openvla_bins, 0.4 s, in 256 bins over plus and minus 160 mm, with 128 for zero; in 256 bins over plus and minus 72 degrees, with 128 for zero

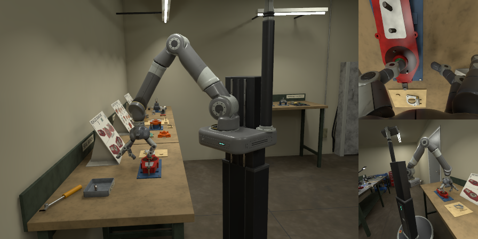R -212 206 1594, 5 98 18, -100 4 4, 62, tips 0 -43 168, 30 124 157, 0 42 172, -30 122 159. Base. Camera 1419, -3 -98 -17

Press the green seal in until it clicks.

128 133 129 128 128 128 108 128 128 128 128 128 128 128 128 128 128 128 128 128 128 128
